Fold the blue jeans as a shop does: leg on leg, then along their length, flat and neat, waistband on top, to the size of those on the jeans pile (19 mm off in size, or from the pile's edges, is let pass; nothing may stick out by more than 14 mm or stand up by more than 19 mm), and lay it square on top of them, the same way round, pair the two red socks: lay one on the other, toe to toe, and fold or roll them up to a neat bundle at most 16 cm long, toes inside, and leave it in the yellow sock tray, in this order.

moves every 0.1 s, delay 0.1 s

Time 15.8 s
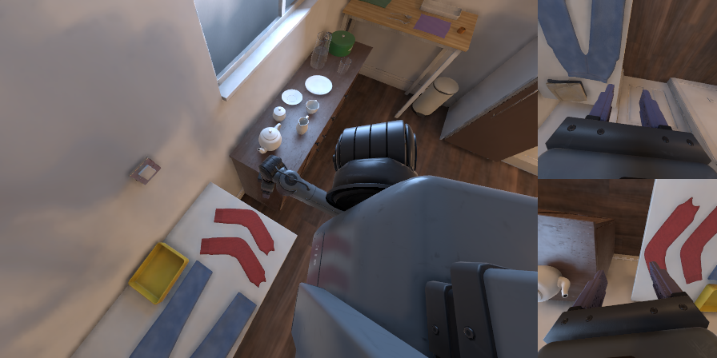C568 R501695320495600501476500403075e580644272 L446667114486596477585500448046e534647143 E424568

L454490502499500502500
L455491502498501502500
L455492503
L454491502499500501500
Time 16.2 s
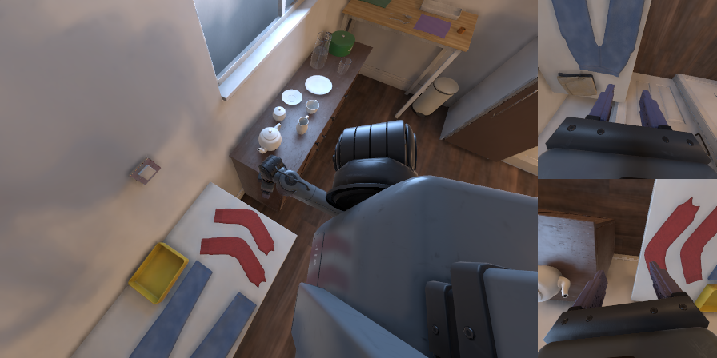C568 R501695320495600501476500403075e580644272 L426663115485596475585500448046e515646136 E424568

L454491502498500502500
L455491502
L455491502499500501500
L455491502498500501500
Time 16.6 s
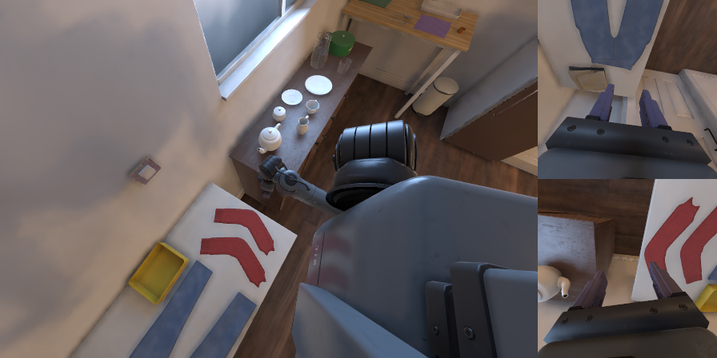C568 R501695320495600501476500403075e580644272 L405659115483595472585500448046e495643135 E424568

L455491502498500502500
L455491502
L454491503499500502500
L454491503498500502500
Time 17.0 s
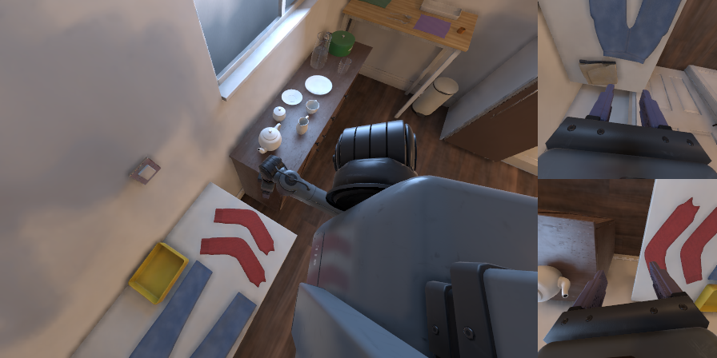C568 R501695320495600501476500403075e580644272 L385655116482594470585499448046e477637137 E424568

L455492502
L455492502499501502500
L454491503498501502500
L454492504
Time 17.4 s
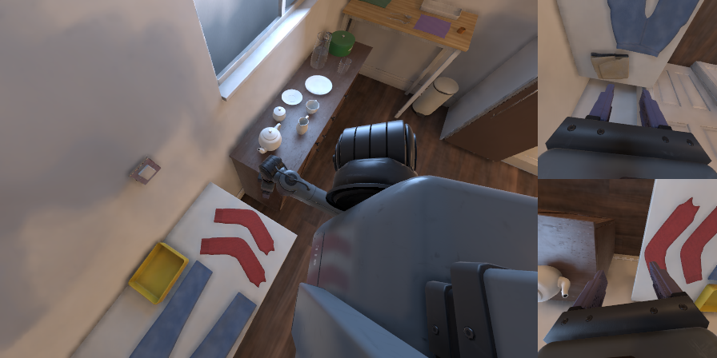C568 R501695320495600501476500403075e580644272 L364651117481593468585500448046e460626142 E424568

L454491503498500502500
L458492503
L474496502
L491499502
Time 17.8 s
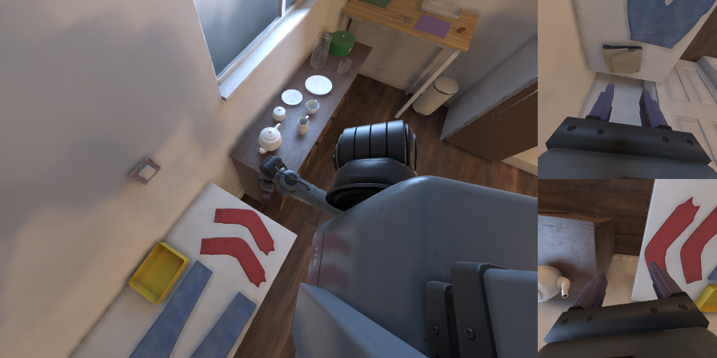C568 R501695320495600501476500403075e580644272 L345648118480592465586499448046e444609149 E424568

hold
hold
hold
hold
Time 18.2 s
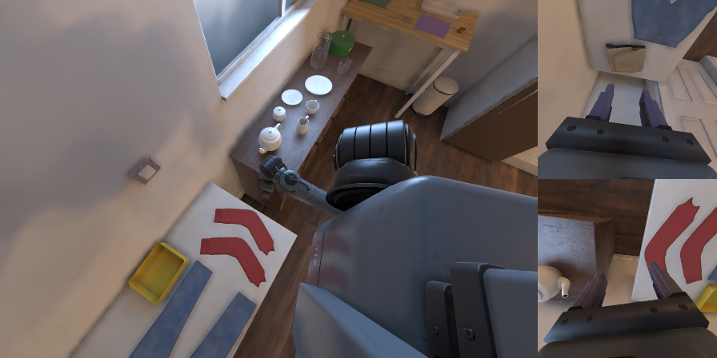C568 R501695320495600501476500403075e580644272 L342647118479591465585500448046e442607150 E424568

R499500500
R495500499500500501500
R488499498501499502500
R479498496501498504500
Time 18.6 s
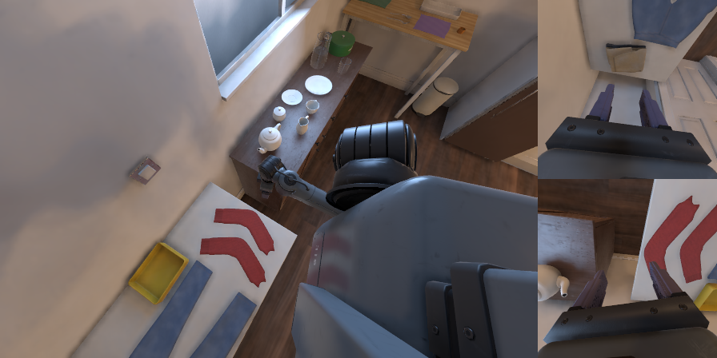C568 R499695320494600502476500403075e580644272 L342647118479591466585500448046e442607150 E424568

R470497494501498506500
R462496491501497508500
R454493489502496510500e480507501
R446489485502495512500
